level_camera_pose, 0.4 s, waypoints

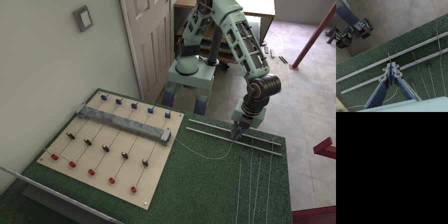R 275 621 361, 0 100 0, 87 0 -48, 1. Base. Camera 644, -2 78 62, 100 2 0
R569655340500600500587500452001 B500500500

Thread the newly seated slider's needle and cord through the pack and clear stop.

R569654340500600500587500452000
